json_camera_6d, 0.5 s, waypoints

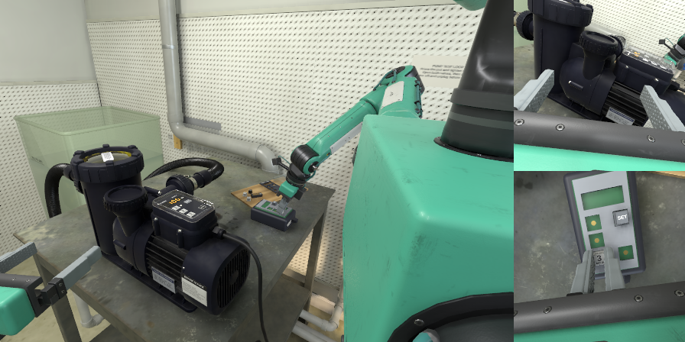R 86 131 889, -30 80 52, 52 -32 79, 13. L -315 131 406, 14 -31 94, 99 1 -15, 110. Base. Camera 534, 5 -92 -39
{"right": {"position": [0.086, 0.131, 0.889], "rotation": [-0.800, -0.508, 0.319, 0.520, -0.321, 0.791], "gripper": 0.013}, "left": {"position": [-0.315, 0.131, 0.406], "rotation": [-0.037, -0.951, -0.308, 0.989, 0.010, -0.148], "gripper": 0.110}, "base": [0.000, 0.000, 0.000]}

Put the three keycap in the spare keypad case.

{"right": {"position": [0.086, 0.131, 0.890], "rotation": [-0.800, -0.508, 0.319, 0.520, -0.321, 0.792], "gripper": 0.031}, "left": {"position": [-0.315, 0.131, 0.406], "rotation": [-0.036, -0.950, -0.309, 0.989, 0.011, -0.148], "gripper": 0.110}, "base": [0.000, 0.000, 0.000]}
